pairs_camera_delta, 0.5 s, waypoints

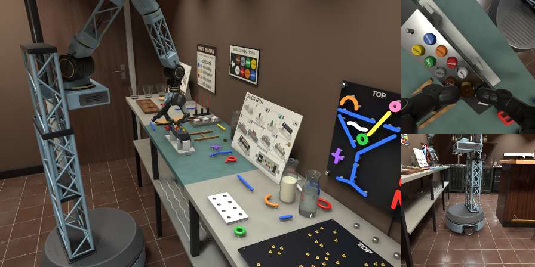R -136 -60 1601, 0 93 37, -93 -14 35, 22, tips 0 -24 158, 30 123 158, 0 22 161, -30 123 159. Base. Camera 1554, 0 -93 -37

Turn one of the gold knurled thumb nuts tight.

position x=+0 y=+0 z=+0 rotation rx=+0.1 ry=-10.5 rz=-4.7 grip=-1 thumb thumb_x=+0 thumb_y=+1 thumb_z=+0 index index_x=+0 index_y=+2 index_z=-2 middle middle_x=+0 middle_y=-1 middle_z=+0 ring ring_x=+0 ring_y=+2 ring_z=-2 | base forward=+0 left=+0 turn_left=+0.0
